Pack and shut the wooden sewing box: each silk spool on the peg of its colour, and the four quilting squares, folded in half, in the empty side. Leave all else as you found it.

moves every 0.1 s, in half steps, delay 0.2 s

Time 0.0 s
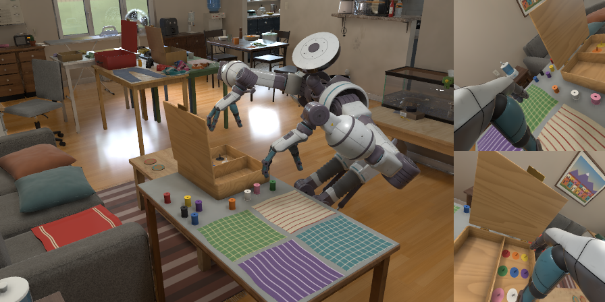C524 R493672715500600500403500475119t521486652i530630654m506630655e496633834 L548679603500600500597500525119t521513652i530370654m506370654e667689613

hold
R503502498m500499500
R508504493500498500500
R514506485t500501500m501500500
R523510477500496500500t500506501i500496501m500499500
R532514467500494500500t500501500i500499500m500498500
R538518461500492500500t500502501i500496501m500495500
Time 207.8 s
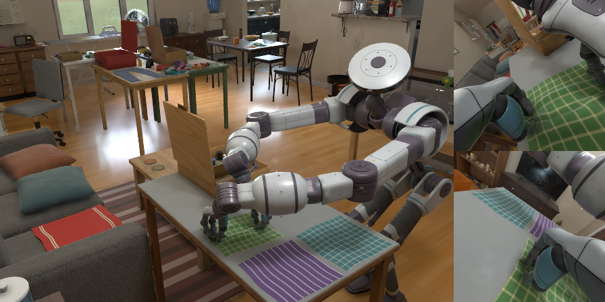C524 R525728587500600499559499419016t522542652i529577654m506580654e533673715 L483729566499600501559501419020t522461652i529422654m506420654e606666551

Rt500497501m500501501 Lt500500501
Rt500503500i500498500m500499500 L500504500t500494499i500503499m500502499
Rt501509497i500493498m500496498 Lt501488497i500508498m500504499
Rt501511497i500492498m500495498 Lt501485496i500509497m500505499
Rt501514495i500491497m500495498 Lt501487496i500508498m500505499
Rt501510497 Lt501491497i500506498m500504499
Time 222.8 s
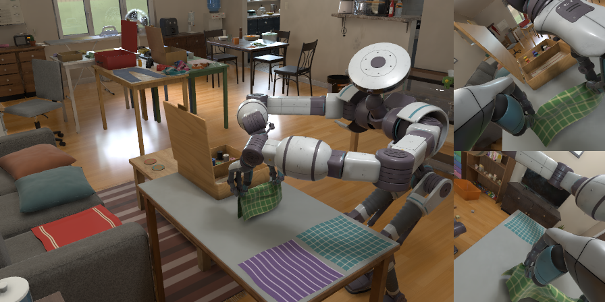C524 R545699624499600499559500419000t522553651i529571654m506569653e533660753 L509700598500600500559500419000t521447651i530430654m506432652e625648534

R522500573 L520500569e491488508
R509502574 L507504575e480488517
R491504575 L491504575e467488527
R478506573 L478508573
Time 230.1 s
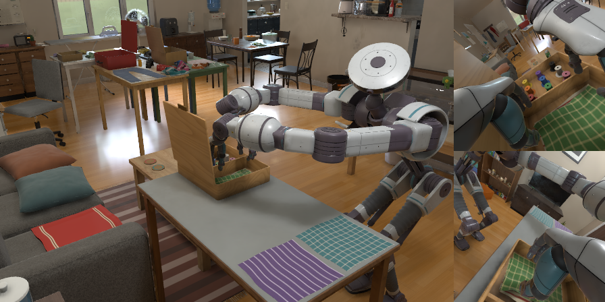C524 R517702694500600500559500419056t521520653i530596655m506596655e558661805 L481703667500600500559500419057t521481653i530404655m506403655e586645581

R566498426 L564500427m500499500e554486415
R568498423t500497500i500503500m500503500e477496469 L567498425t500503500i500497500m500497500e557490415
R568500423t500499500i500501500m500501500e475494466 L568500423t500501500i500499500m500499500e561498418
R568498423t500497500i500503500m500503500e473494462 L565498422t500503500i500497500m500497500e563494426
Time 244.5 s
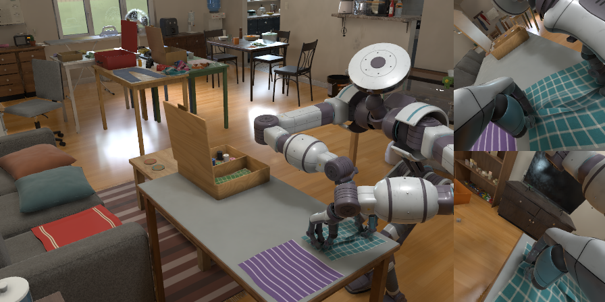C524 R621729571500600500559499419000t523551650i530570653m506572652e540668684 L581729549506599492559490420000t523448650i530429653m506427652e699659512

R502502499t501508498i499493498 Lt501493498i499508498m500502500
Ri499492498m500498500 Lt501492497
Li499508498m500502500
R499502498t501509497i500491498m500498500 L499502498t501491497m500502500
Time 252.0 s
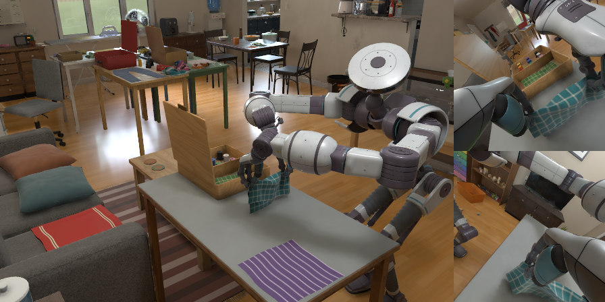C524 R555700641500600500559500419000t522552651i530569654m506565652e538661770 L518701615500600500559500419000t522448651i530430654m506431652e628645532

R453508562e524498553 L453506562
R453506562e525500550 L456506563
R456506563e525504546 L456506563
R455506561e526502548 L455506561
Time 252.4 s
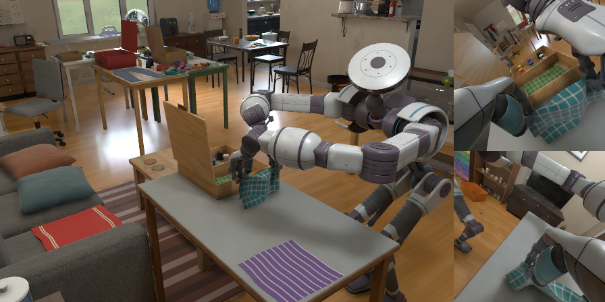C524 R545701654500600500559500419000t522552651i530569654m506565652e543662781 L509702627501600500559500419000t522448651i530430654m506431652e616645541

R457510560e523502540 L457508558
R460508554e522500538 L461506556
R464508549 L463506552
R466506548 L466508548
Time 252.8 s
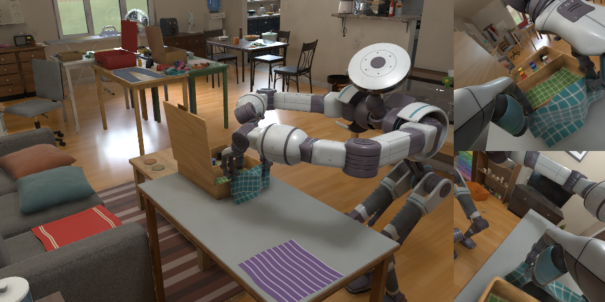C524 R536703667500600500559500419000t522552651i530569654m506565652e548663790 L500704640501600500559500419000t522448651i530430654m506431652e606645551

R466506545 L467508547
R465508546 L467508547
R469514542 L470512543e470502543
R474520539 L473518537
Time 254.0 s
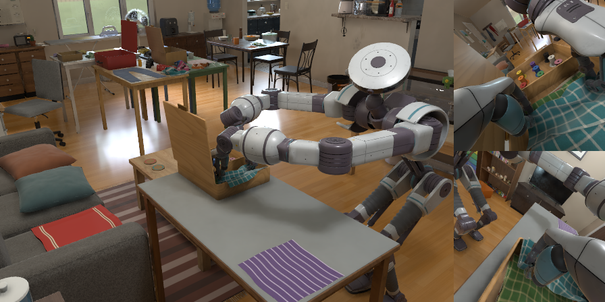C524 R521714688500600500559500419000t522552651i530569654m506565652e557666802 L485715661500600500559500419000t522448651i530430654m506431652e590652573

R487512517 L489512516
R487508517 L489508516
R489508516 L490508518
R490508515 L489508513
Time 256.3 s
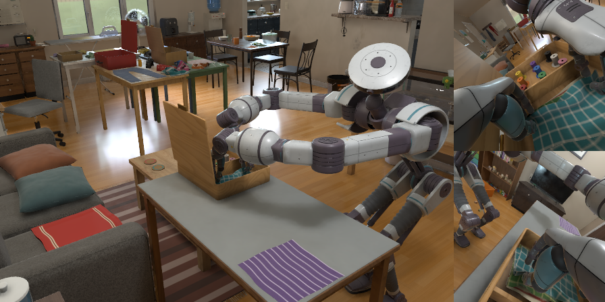C524 R516718694500600500559500419020t521538653i530578654m506578654e559667805 L480719667500600500559500419019t521462653i530422655m506423654e585655581

R496482505t500497500i500503500m500503500 L497480506t500502500i500498500m500498500
R495480508t500495500i500505500m500505500 L495478508t500505500i500495500m500495500
R494478506t500497500i500503500m500502500 L495480508t500502500i500498500m500499500
R496478505t500495500i500505500m500505500 L496480505t500505500i500496500m500496500e499484505
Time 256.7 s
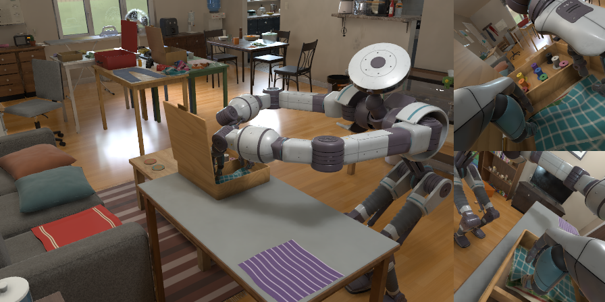C524 R516715695500600500559500419029t521533653i530582654m506583654e559666805 L480716668500600500559500419026t521465653i530419655m506419654e585654582

R498478501t500497500i500503500m500503500 L497476502t500502500i500499500m500498500e499480505
R500474500t500495500i500505500m500505500 L500472500t500505500i500495500m500495500
R502470499t500497500i500503500m500503500 L502470499t500502500i500498500m500498500
R503470498t500494500i500505500m500505500 L503470498t500505500i500495500m500496500
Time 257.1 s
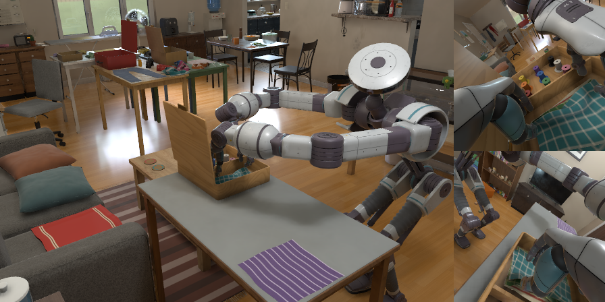C524 R515709696500600500559500419039t521528653i530588654m505588654e559664805 L479710669500600500559500419034t521469653i530415655m506415654e585650583

R502470496t500497500i500502500m500503500 L502470496t500501500i500499500m500499500
R502474496t500495500i500505500m500505500 L502474496t500504500i500496500m500496500
R501480497t501497500i500502500m500502500 L502482496t501502500i500498500m500498500
R501488497t501496500i500504500m500503500 L501488497t501505500i500495500m500495500
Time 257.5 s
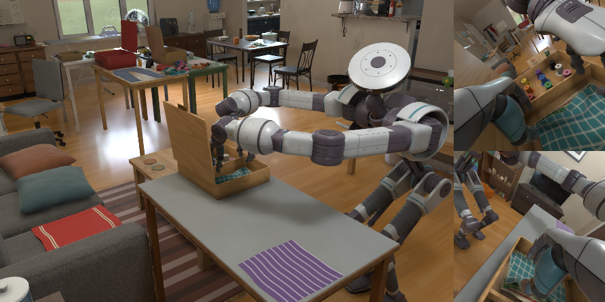C524 R516704695500600500559500419048t521524653i530592654m505592654e559663805 L479705668500600500559500419040t521472653i530412655m505412655e585648583

R499494498 L499494498t500506500i500494500m500494500
R500498500
L500500500
hold
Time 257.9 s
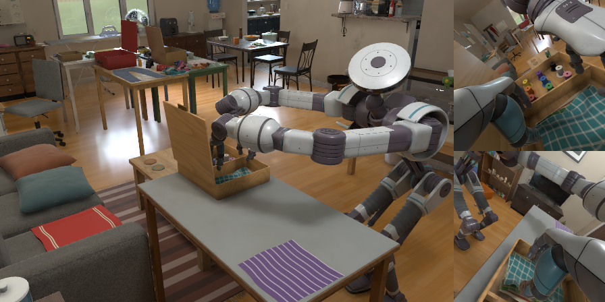C524 R516702695500600500559500419056t522520653i530596654m505596654e558663804 L479703668500600500559500419053t521479653i530405655m505405655e585647582

hold
Li500501500
L502502499t500498500i500502500m500502500
L503506498497500499500t501495500m500501500
L505508497496500498500t501491499i500504499m500502499
L507510496495500496500t500498500i500503500m500503500
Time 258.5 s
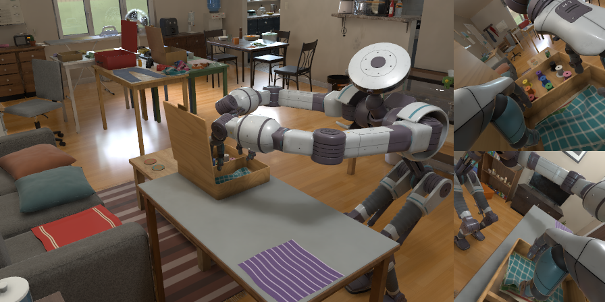C524 R516702695500600500559500419056t522520653i530596654m505596654e558663804 L480704668500600500559500419052t521478653i530406655m505405655e586647582

L509512495494500494500t500499500m500501500
L509512495492500495500t500495500i500504500m500503500e499488505
Re501492502 L510512497494500497500t500499500i500502500e499488503
L510512497494500497500t500497500i500505500m500505500
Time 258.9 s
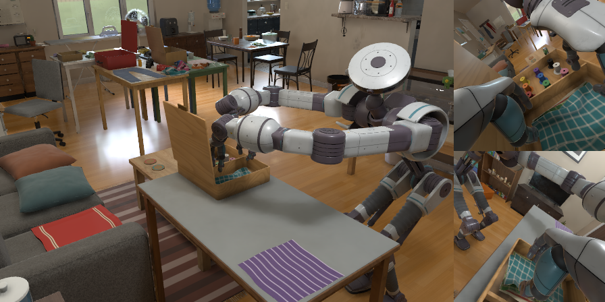C524 R516702695500600500559500419056t522520653i530596654m505596654e558663804 L481705667503600496559495419046t522474653i530408655m505407654e585647582

L509512495495500496500t500497500i500504500m500504500
L509512495495500496500i500505500m500504500
L507512496495500496500t500497500i500505500m500505500
L508512498494500497500t499497500i500505500
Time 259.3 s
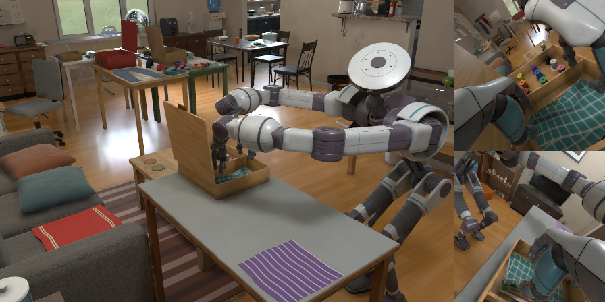C524 R516702695500600500559500419056t522520653i530596654m505596654e558662804 L483708666506600492559491420037t522470653i530414655m505412654e585645583

L510512497492500495500t499497500i500505500m500504500
L510512497494500494500t500496500i500505500m500505500
L508512498495500496500t500496500i500505500
L506514499495500496500t500496500i500505500m500505500
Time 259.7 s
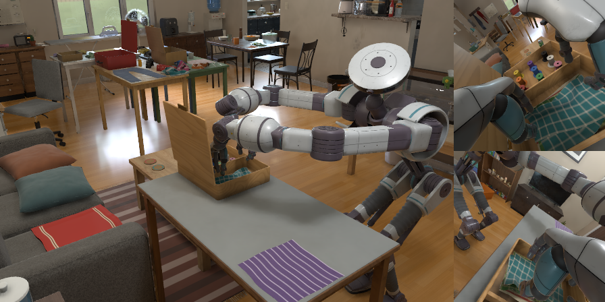C524 R516702695500600500559500419056t522520653i530596654m505596654e558662804 L485710664508599488558485420028t521467653i530420655m506417654e585645584

L505514497494500497500t500496500i500505500m500505500
L503518498495500496500t500496500i500504500m500505500
L504520500496500498500t500496500i500504500m500505500
L503524501t500496500m500505500e498502504
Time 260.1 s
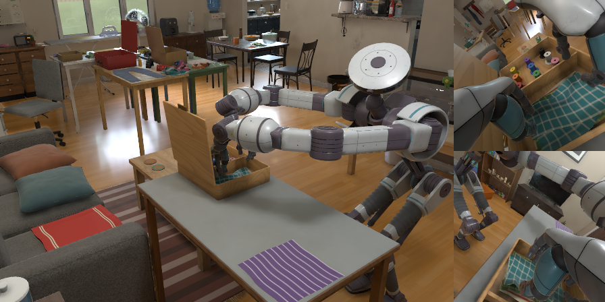C524 R516702695500600500559500419056t522520653i530596654m505596654e558662804 L487714664511598484558480421016t522461653i530426655m506424654e584645585

L499524503t500496500i500504500m500505500
L499526505t500496500i500505500m500505500
L498528508t500496500i500506500m500505500
L497526506t500496500i500505500m500505500
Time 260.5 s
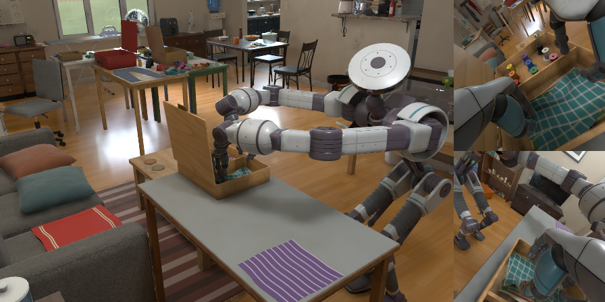C524 R516702695500600500559500419056t522520653i530596654m505596654e558662804 L487718664512598483558479421007t522457653i530430655m506429654e584646586

L496522505t500496500i500506499m500505500
L498516504t499496500i500505499m500505500
L499512503t499495500i500504499m500505500
L499510503t500494500
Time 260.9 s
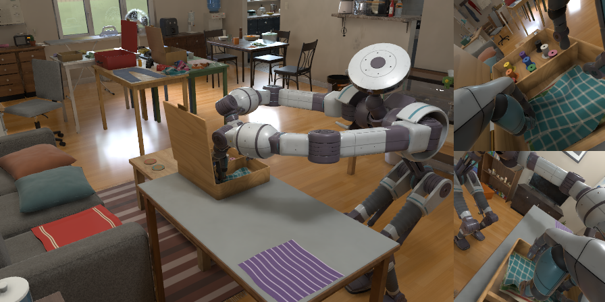C524 R516702695500600500559500419056t522520653i530596654m505596654e558662804 L486723665512598483558479421000t522453653i530436655m506435655e583649587

L499508503t500494500
L499506503t500496499
Lt501490497i499507498m501503499
L498502501t502483494i499512496m501505498
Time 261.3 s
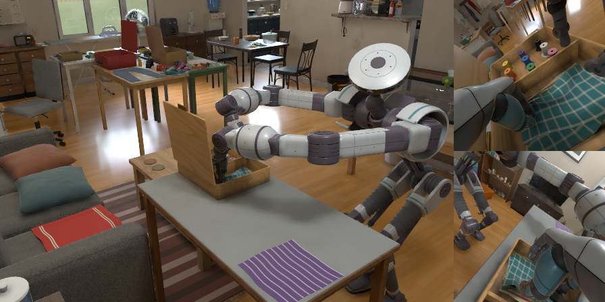C524 R516702695500600500559500419056t522520653i530596654m505596654e558662804 L486725666512598483558479421000t521451655i530436655m505439655e583651588

Lt502478492i499515494m501507497
Li499515494
Lm500505497
hold
hold
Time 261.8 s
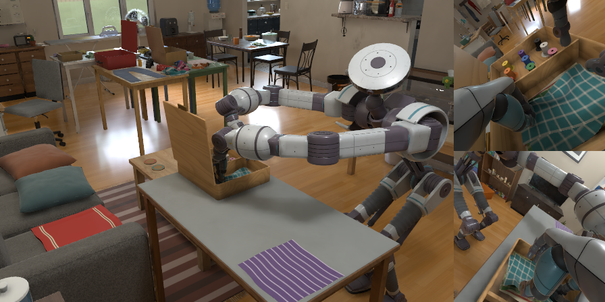C524 R516702695500600500559500419056t522520653i530596654m505596654e558662804 L486725666512598483558480421000t521449654i530437655m506441654e583651588

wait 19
L502500499
L503502498
L502502496
L501502497
L501502497
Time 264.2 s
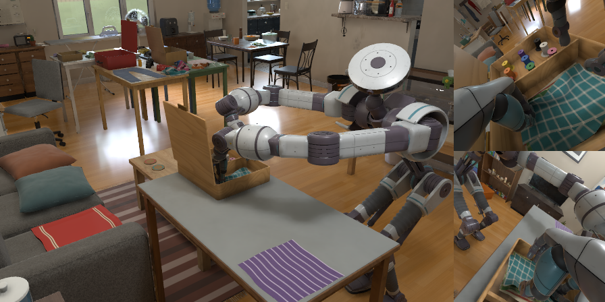C524 R516702695500600500559500419056t522520653i530596654m505596654e558662804 L486725666512598483558480421000t521449654i530437655m506441654e583651587

hold
L502502499
hold
hold
hold
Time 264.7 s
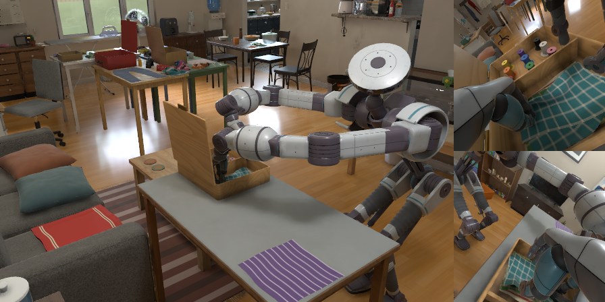C524 R516702695500600500559500419056t522520653i530596654m505596654e558662804 L487726665512598483558480421000t521449654i530437655m506441654e583651587

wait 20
L501500497
L502502496
hold
hold
hold
hold
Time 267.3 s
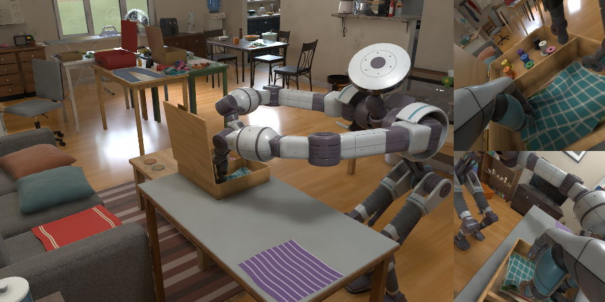C524 R516702695500600500559500419056t522520653i530596654m505596654e558662804 L487726665512598483558480421000t521449654i530437655m506441654e583652586

hold
L501500497
L502500496
L502500496
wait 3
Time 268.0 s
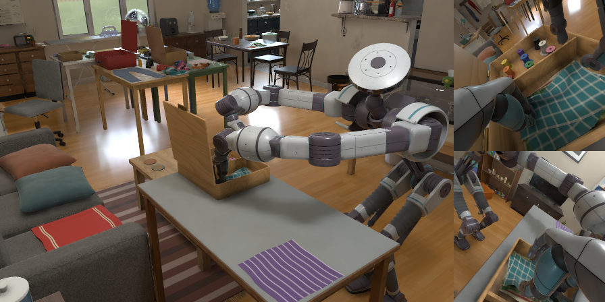C524 R516702695500600500559500419056t522520653i530596654m505596654e558662804 L487726664512598483558480421000t521449654i530437655m506441654e583652586

hold
hold
L502500499
L502502496
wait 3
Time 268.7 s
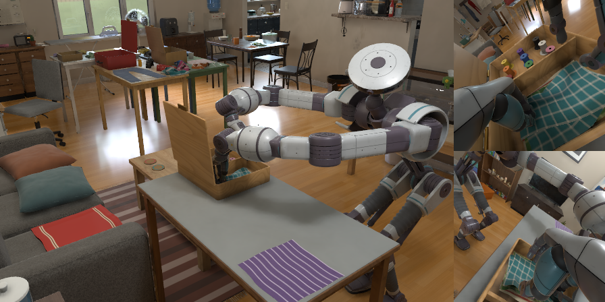C524 R516702695500600500559500419056t522520653i530596654m505596654e558662804 L488726664512598483558480421000t521449654i530437655m506441654e584652585

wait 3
L502500499e500492500
L502500496
L502500496
hold
hold
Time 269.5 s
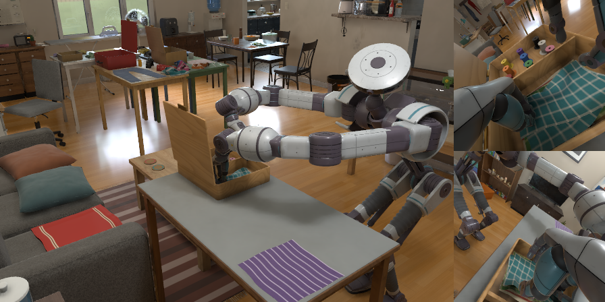C524 R516702695500600500559500419056t522520653i530596654m505596654e558662804 L488726664512598483558479421000t521449654i530437655m506441654e584651585

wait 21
L502500499
hold
L501500497
hold
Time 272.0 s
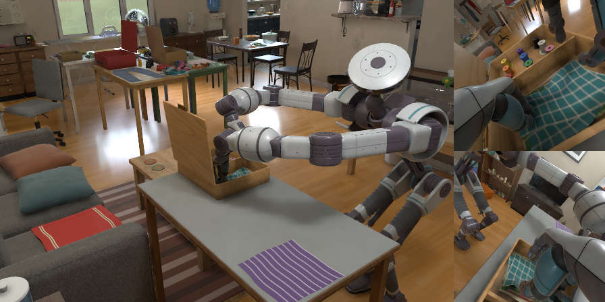C524 R516702695500600500559500419056t522520653i530596654m505596654e558662804 L488726663512598483558480421000t521449654i530437655m506441654e584651585

hold
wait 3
L502502499
hold
hold
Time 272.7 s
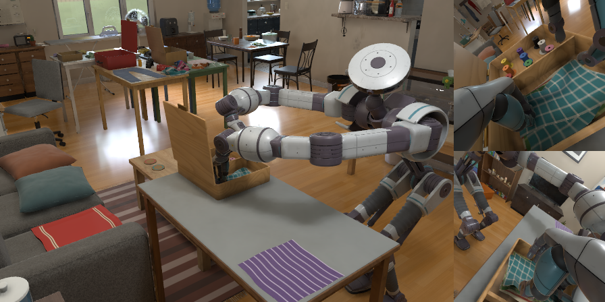C524 R516702695500600500559500419056t522520653i530596654m505596654e558662804 L488726663512598483558480421000t521449654i530437655m506441654e584651584

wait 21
L501500497
L502502496
L502502496
hold
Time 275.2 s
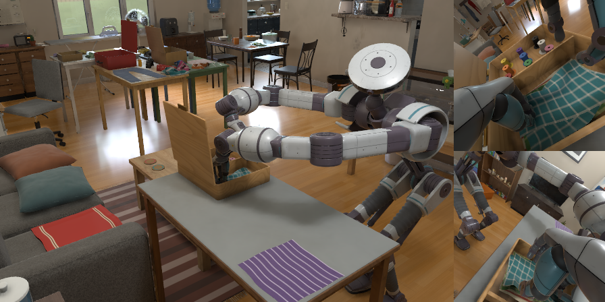C524 R516702695500600500559500419056t522520653i530596654m505596654e558662804 L489727662512598483558480421000t521449654i530437655m506441654e584651584

hold
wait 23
L500498500
L500496500
L500490500
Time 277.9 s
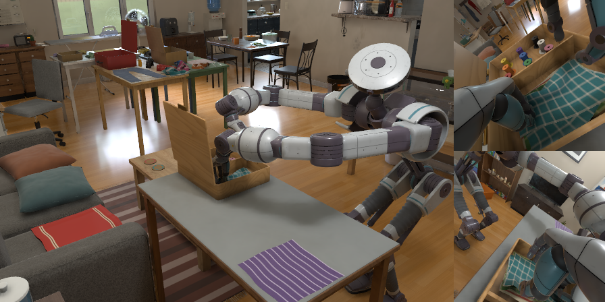C524 R516702695500600500559500419056t522520653i530596654m505596654e558662804 L489727662512598483558480421000t521449654i530437655m506441654e584651583

L500484500t503480492
L497478499503500501500t502486494i499509496m501501498
L496476500506500503500t501493497i500504498m500498499
L492476502509500507500t501502500i500496500m500492501
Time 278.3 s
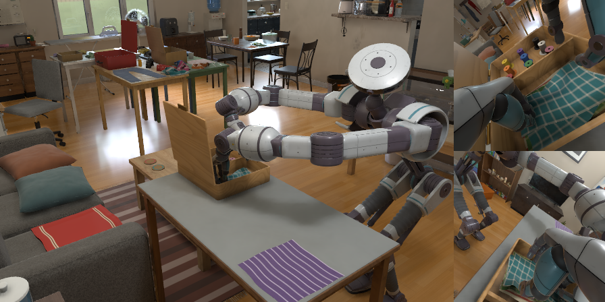C524 R516702695500600500559500419056t522520653i530596654m505596654e558662804 L489724662512598484558480421000t521448653i530437655m506441654e585650583

L492476502512500509500t500501500i500498500m500495501
L491476501513500511500t500505500i500495500m500494501e513500474
L490476499513500511500t500502500i500499500m500498500e510500478
L490476503512500509500t501505500i500496500m500496500
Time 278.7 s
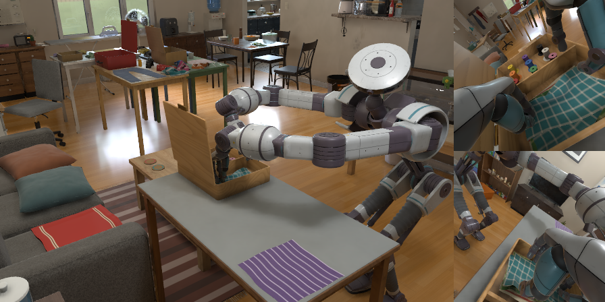C524 R516702695500600500559500419056t522520653i530596654m505596654e558662804 L487719663506599491559489420000t520450653i530433655m506434655e587650579

L491482505511500507500t501501500i500499500m500498500
L492488507511500507500t501504500i500496499m500495500
L492490507510500506500t500501500i500499500m500498500
L494492506510500506500t500504500i500496500m500496500
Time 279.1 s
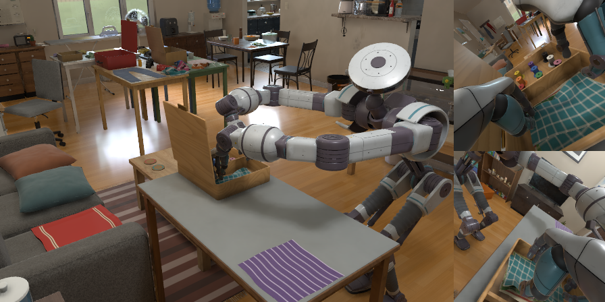C524 R516702695500600500559500419056t522520653i530596654m505596654e558662804 L485715664500600499559499419003t521454653i530430655m506430654e588651576

L492492507509500507500t500502500i500498500m500499500
L493492509509500507500t500505500i500495500m500495500
L493492509509500507500t500501500i500499500m500499500
L495494508509500507500t500504500i500496500m500496500
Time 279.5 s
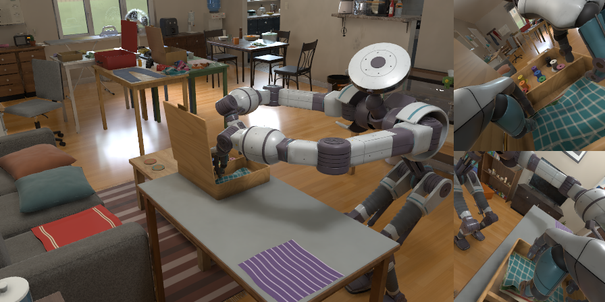C524 R516702695500600500559500419056t522520653i530596654m505596654e558662804 L483713666496600506559507419010t521457653i530427655m506427654e589654574

L494496506508500505500t500501500i500499500m500499500
L497496506506500503500t500505500i500495500m500495500
L498498504504500502500t500507500i500493500m500493500
Lt500510500i500490500m500490500
